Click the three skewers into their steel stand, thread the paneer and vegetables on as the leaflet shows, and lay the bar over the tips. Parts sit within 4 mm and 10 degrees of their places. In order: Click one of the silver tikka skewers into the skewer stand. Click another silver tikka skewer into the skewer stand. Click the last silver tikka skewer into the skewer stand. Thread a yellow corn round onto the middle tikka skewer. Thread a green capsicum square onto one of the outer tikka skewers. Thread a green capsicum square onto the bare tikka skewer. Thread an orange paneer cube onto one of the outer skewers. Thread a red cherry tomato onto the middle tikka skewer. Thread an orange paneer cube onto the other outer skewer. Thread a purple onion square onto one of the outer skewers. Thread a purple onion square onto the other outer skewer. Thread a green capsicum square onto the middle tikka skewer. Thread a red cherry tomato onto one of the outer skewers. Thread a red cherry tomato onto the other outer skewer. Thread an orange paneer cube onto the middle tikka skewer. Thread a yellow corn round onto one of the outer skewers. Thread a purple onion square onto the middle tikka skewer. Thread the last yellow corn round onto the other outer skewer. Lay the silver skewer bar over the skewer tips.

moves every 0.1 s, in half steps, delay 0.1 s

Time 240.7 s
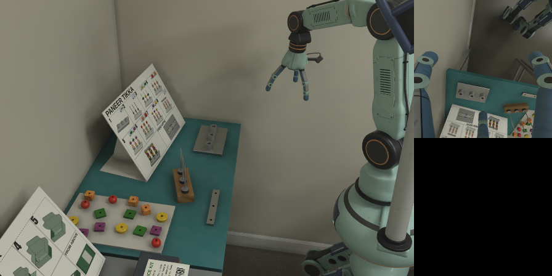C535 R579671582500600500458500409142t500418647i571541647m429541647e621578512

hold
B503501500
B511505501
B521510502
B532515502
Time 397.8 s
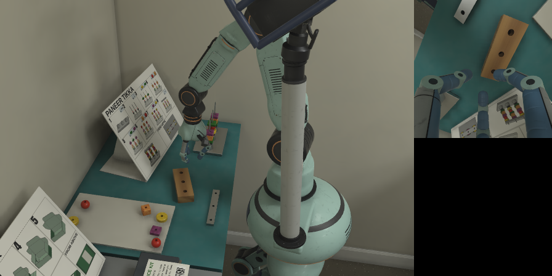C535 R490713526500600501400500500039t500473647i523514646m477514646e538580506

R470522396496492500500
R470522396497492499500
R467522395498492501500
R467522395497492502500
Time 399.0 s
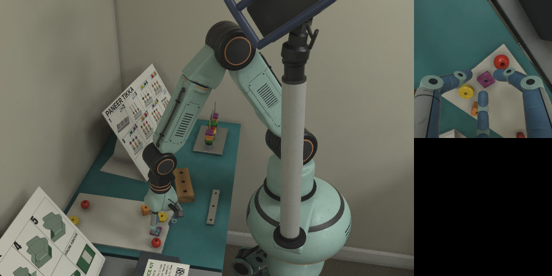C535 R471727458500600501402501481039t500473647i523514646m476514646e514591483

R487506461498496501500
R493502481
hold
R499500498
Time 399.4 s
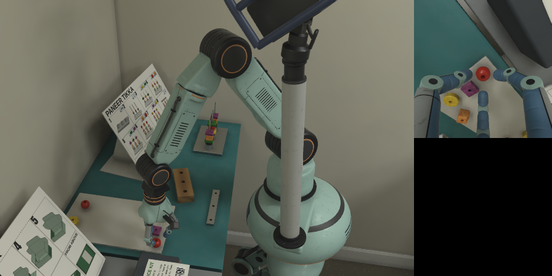C535 R468728451500600501402500479039t500473647i523514646m476514646e511594478

hold
R500502500
R498512504
R496522505
R498530504
R498532501
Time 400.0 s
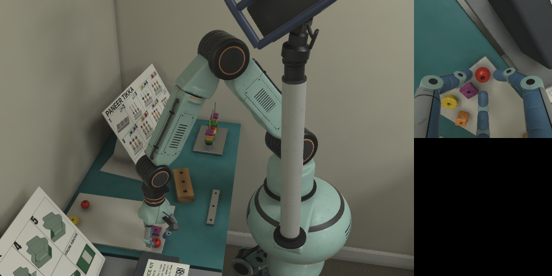C535 R468731451500600500402500479039t500473647i523514646m476514646e509595477

R500524500
R500514500
hold
hold
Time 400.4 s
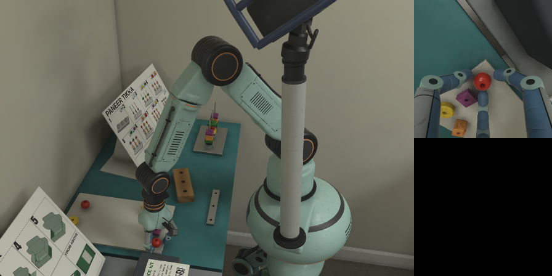C535 R468736452500600500402500479039t500473647i523514646m476514646e505598476

Rt500505500i496497500m504498500
hold
Rt500505500i496497500m504497500
Rt500505500i496498500m504497500
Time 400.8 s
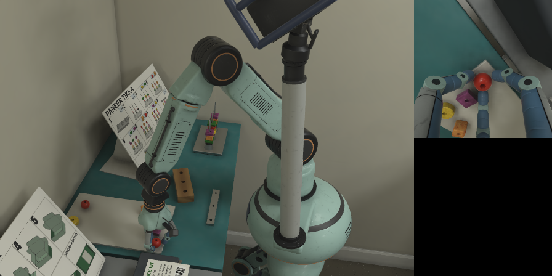C535 R468736452500600500402500479031t500477647i520512647m479512646e505598476

Rt500505500i496498500m504497500
Rt500503500i496498500m504498500
Rt500502498i496498498m503498498
Rt500506497i492496496m507496496
Rt500509496i489493494m511494494
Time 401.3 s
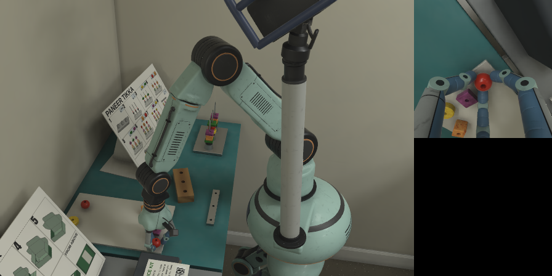C535 R468736452500600500402500479026t500480647i518510647m482511647e505598476

hold
Ri490494495
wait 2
R500498500
R500494500
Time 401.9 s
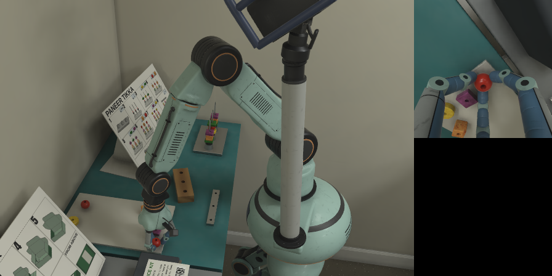C535 R468736452500600500402500479024t500481646i518510646m482510646e505598476

R500490500
R501484502
R504476514500498500500
R510468531500496500500
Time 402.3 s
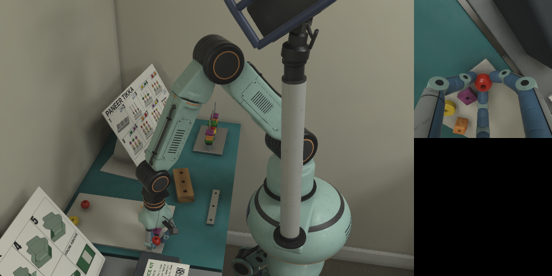C535 R468734452500600500402500479024t500481646i518510646m482510646e507597477

R519462557500492500500
R524458579500488500500
R529460591500484500500
R530462597502484499500
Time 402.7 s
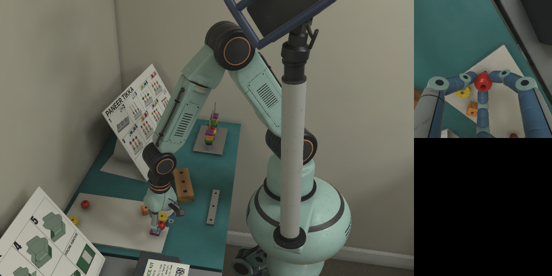C535 R471726463500600500404500473024t500481646i518510646m482510646e515590485

R530466597502484499500
R531468599502484499500
R531470599502486499500
R531470599502484499500
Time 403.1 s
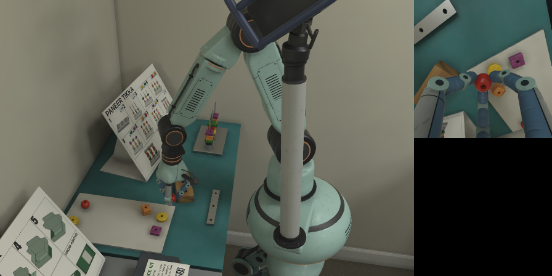C535 R478718485500600499408499462024t500481646i518510646m482510646e527583496

R531470599502484499500
R531472599504484500500
R531472601504484500500i489495495
R531472601502484499500
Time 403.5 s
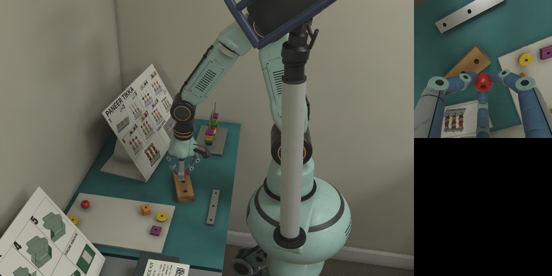C535 R485711506499600499413499451024t500481646i518510646m482510646e538579501

R531474601502486499500
R531476601503486498500
R531476601503484498500
R531476601503484498500
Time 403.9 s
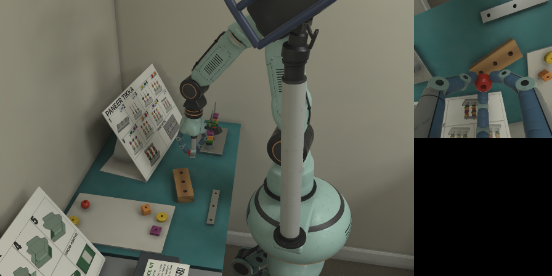C535 R492705528500600499419499441024t500481646i517510646m482510646e545577503

R532476603503484498500
R532478603502484499500
R532480603502484499500
R531482601503484498500
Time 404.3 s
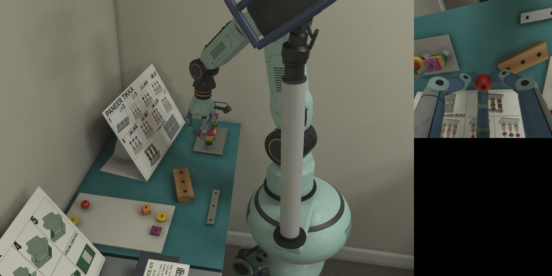C535 R499700550500600499427499432024t500481646i517510646m482510646e545578506

R527486596503486498500
R524490584502488499500
R518496562502492499500
R512500542502494499500
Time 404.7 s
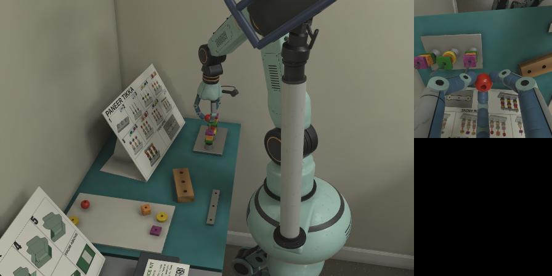C535 R506697571500600499435499424024t500481646i517510646m482510646e543579514

R506502520
hold
hold
hold
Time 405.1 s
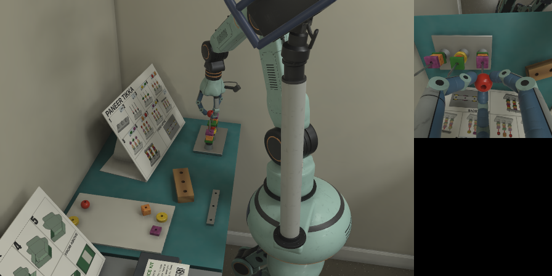C535 R507697576500600499437500422024t500481646i517510646m482510646e542580517

R501506502
R501512502
R500514500
R500518500
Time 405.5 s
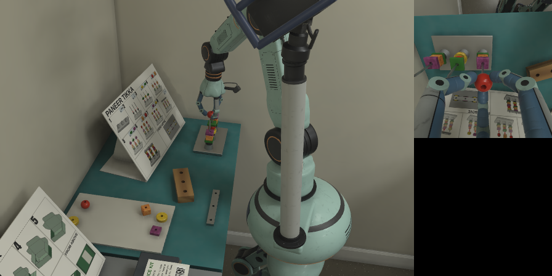C535 R507698576500600500437500423024t500481646i517510646m482510646e541581517

R500524500
R500530500
R500538500
R500544500
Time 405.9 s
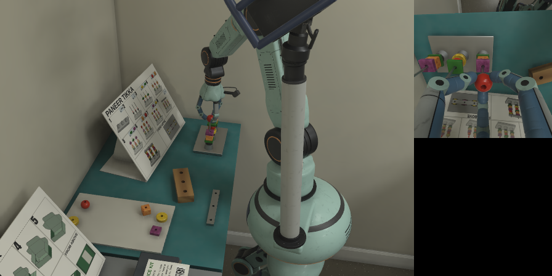C535 R507703576500600500437500422024t500481646i517510646m482510646e539582520

R500542500
R500536500
R500524500
R500514500t500505498i491496496m508496497
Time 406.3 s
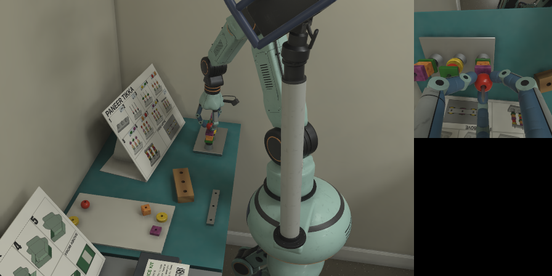C535 R507713576500600499437500423024t500481646i517510646m482510646e536585525

Rt500502499i497499499m503499499
Rt500499500i501501500m499501500
Rt500497500i503502500m497501500
Rt500495500i504502500m496502500
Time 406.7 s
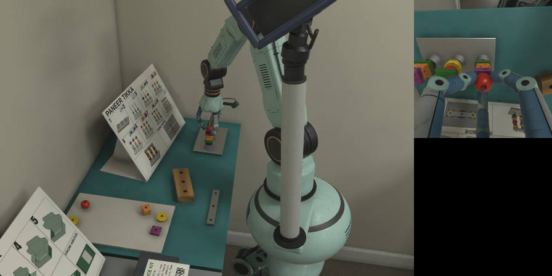C535 R507714576500600500437500423026t500480646i518510647m481511647e535586526

Rt500494500i505503500m495503500
Ri503502500m497502500
Rm499501500
hold
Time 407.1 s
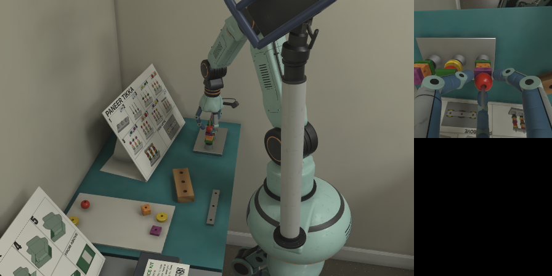C535 R507714576500600500437500423038t500474646i523513646m476513646e535586526

hold
R500488500
R500474500
R502460499
R501456494
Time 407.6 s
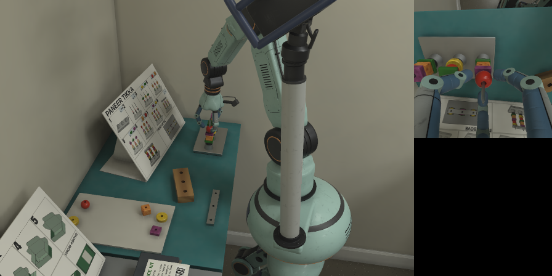C535 R507711576500600500437500422038t500473646i523513646m476513646e536585524

R497464476
R493480455500502500500
R482498431500506500500
R472508414500508500500
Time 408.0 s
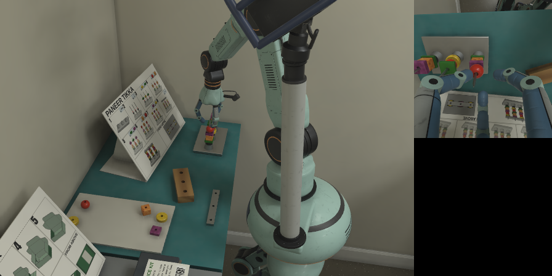C535 R507704571500600500436500423038t500473646i523513646m476513646e540581517

R460516407500508500500
R451522408498508501500
R443524413498508501500
R435526418498510501500
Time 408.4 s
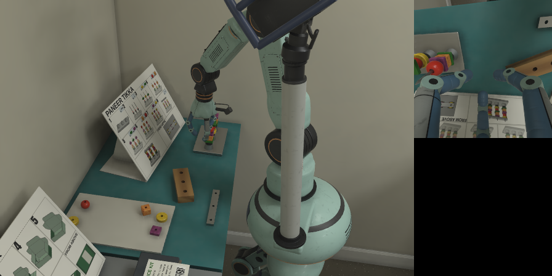C535 R498707551500600501432501427038t500473646i523513646m476513646e540579510

R428526423498510501500
R424526425497508502500
R420526432497508502500
R417526436498508501500
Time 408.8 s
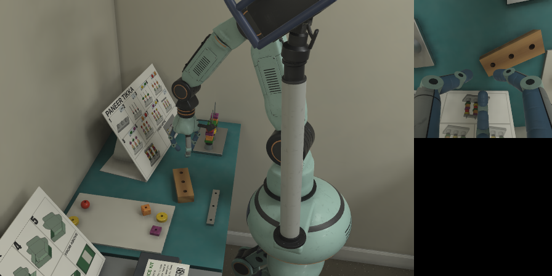C535 R483713534501600501427501432038t500473646i523513646m476513646e532582509

R411524438498508501500
R411524440498510501500
R408524444498510501500
R408522447498508504500
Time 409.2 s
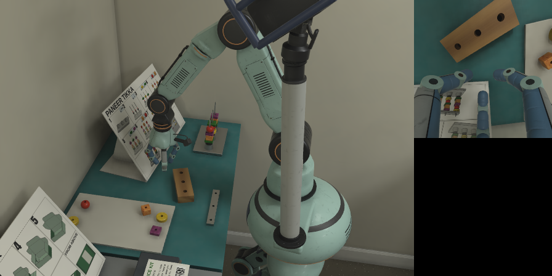C535 R465718521501600501422501437038t500473646i523513646m476513646e519588507

R406520448498508504500
R406518448498508501500
R405518451498508501500
R404518452499508503500
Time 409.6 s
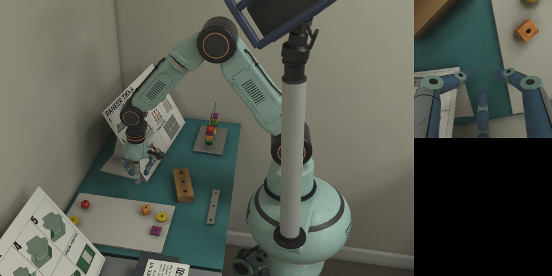C535 R444722509501600500419501442038t500473646i523513646m476513646e505597504

R405516454499508503500
R405514451499510503500
R406514453498510501500
R410512455500508500500
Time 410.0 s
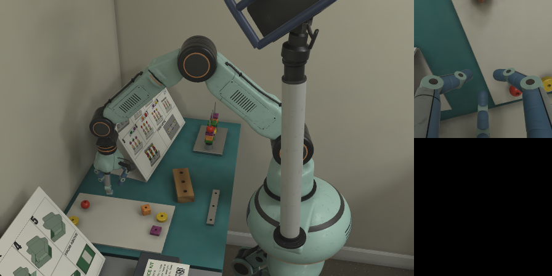C535 R423726498500600500415500448038t500473646i523513646m476513646e492609499

R427510463501506502500
R447506472499504503500
R468504482
R483502492
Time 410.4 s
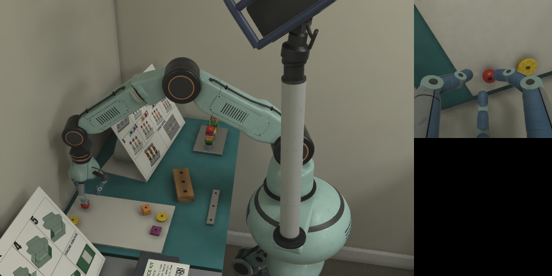C535 R407728490501600500412501452038t500473646i523513646m476513646e483623494

R493500497
R497500499
hold
R500500500
R500502500
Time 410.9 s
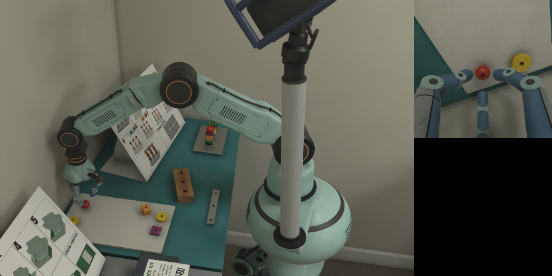C535 R405729489500600500412500452038t500473646i523513646m476513646e482625494

R500512500
R500522500
R500530500
R499530503
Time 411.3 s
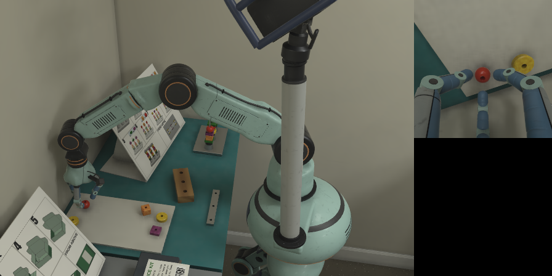C535 R405732489500600500412500452038t500473646i523513646m476513646e481626494

R498524501
R500514500
R502506499
R500502500
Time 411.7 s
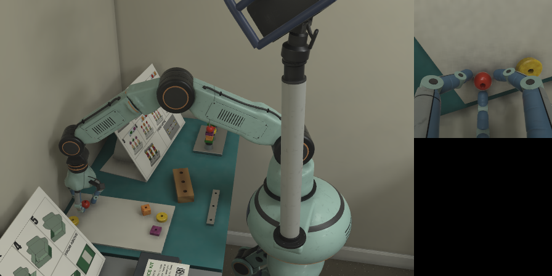C535 R405736489500600500412500452038t500473646i523513646m476513646e480629494

hold
Rt500504500i496498500m504498500
hold
Rt500504500i496498500m504498500
Rt500504500i496497500m504498500
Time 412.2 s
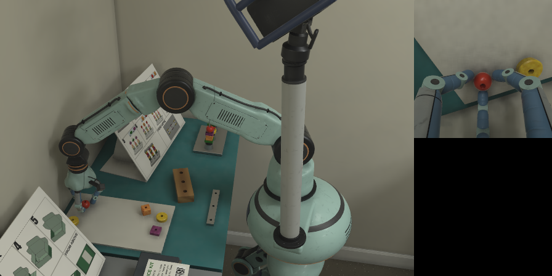C535 R405736489500600500412500452032t500476646i521512647m479512647e480629494

Rt500504500i496497500m504498500
Rt500502500i498499500m504498500
Rt500501500m501499500
Rt500504498i494496497m505497497
Rt500507497i490494495m509495495
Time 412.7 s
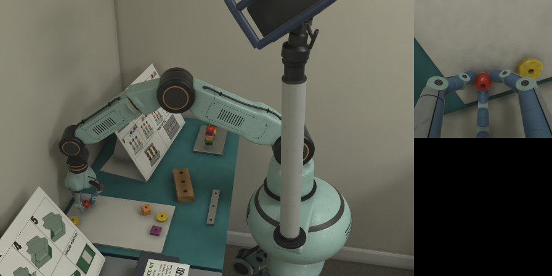C535 R405736489500600500412500452027t500479647i518511647m482510647e480629494

Ri491494496m507496496
hold
hold
R500496500
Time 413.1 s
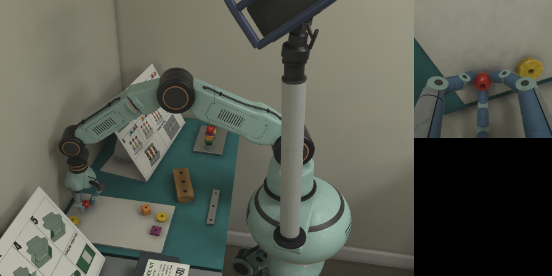C535 R405736489500600500412500452025t500479646i518510647m483510646e480629494

R500494500i492495496
R500490500
R503484501
R518474505
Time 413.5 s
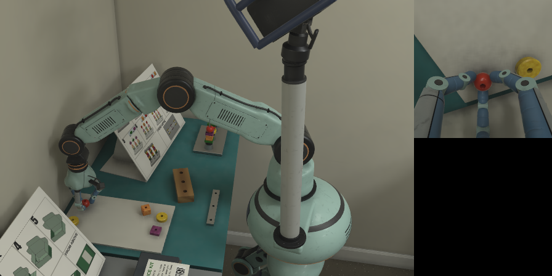C535 R405735489500600500412500452025t500479646i517510647m483510646e480628494

R534466512
R554460523500496500500
R573456534500494500500
R586456543500494500500
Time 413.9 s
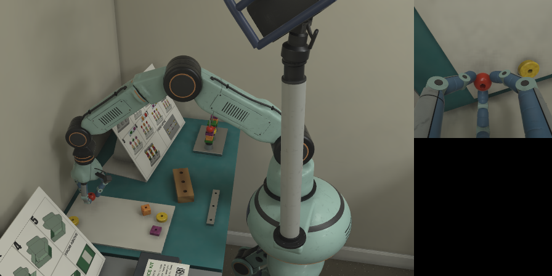C535 R412728492500600500413500451025t500479646i517510646m483510646e486618495

R588460546501492497500t500508497i491493496m508495497
R588462553501492497500i490493495m509495496
R585464556501494497500t500509496i490492495
R583466561501494497500
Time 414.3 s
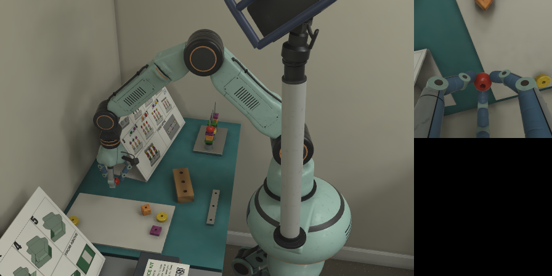C535 R431719502499600500416499446024t500479646i517510646m483510646e500602501

R583468564499492498500
R580468568500492500500m509494496
R577470570502492499500
R576472573501492497500
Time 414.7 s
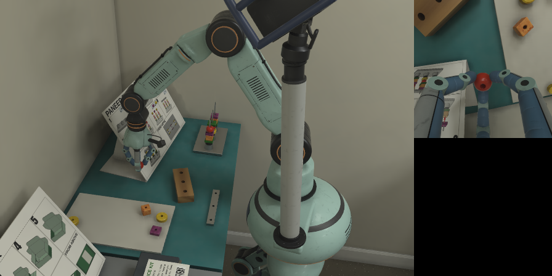C535 R449712516499600499419499442024t500480646i518510646m483510646e514590506

R576472575501494497500
R572474577501494497500
R569476580502492499500
R567476583502492499500
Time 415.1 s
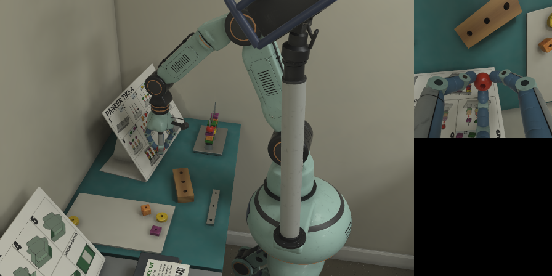C535 R466706532499600499422499437024t500480646i518510646m484510646e527584509

R566478586501494497500
R563480588501494497500
R561480589503492498500
R559482590503492498500
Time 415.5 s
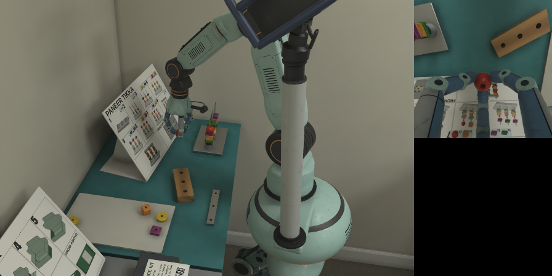C535 R480701550499600499426499433024t500480646i518510646m484510646e535581511

R556486593502492499500
R553488596502492499500
R552490597502494499500
R552492597502494499500
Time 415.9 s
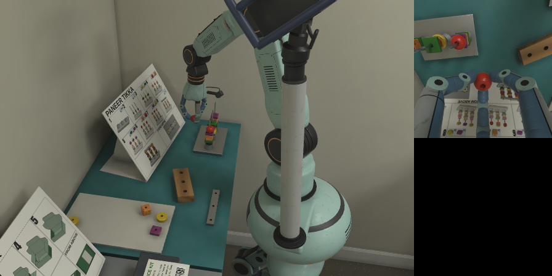C535 R493697570499600499430499429024t500480646i518510646m484510646e538582516

R550494598502492499500
R548496600501492497500
R547500598502494499500
R539504584502494499500
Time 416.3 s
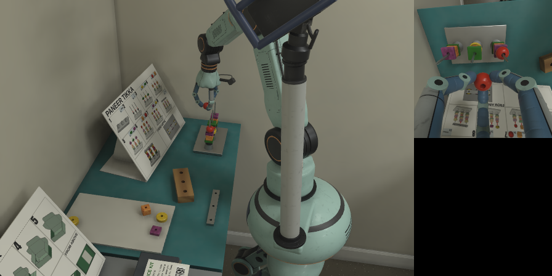C535 R504696591500600499434499425024t500480646i518510646m484510646e538585527

R531506568
R520504547502496499500
R513502528t500507497i490494495m506495497
R505502511i491495496m505495498
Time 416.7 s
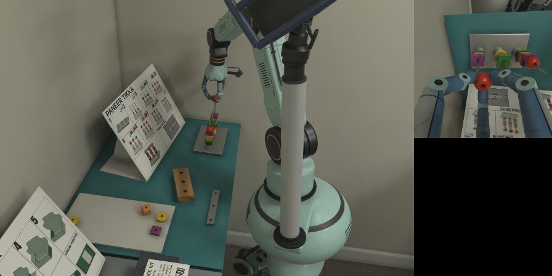C535 R511697606500600499437499423024t500480646i518510646m484510646e538589536

Rt500506498i492495497m505496498
R500500500502500499500
Ri493494496
hold
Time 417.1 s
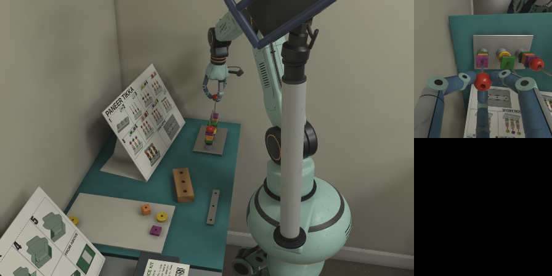C535 R512697608500600500437500422025t500479646i517510647m483509647e538590537

hold
R500506500
R500512500
R500516500
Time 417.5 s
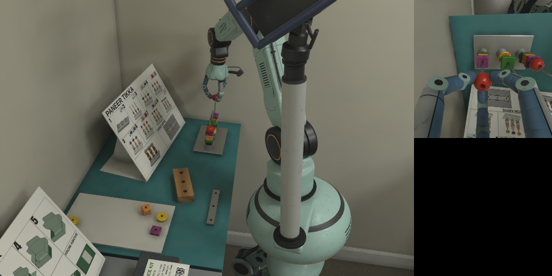C535 R512697608500600500437500422025t500479647i517510646m483509647e538590537

R498518501
R498524501
R500530500
R500538500
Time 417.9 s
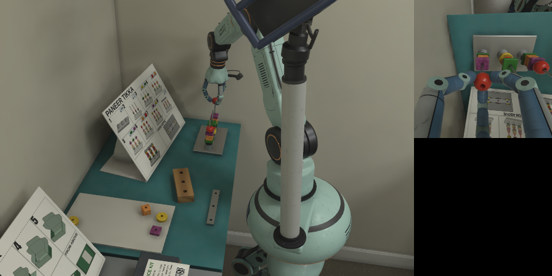C535 R512702608500600500437500422025t500479647i517510646m483509647e537591539

R500544500
R500542500
R500536500
R500524500
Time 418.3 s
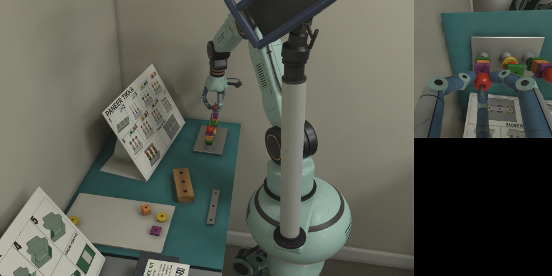C535 R512711608500600500437500422025t500479647i517510646m483509647e535594543

R500514500t500505498i495496498m505498498
Rt500502499i498499499m502499499
Rt500499500i501501500m499500500
Rt500497500i503501500m497501500
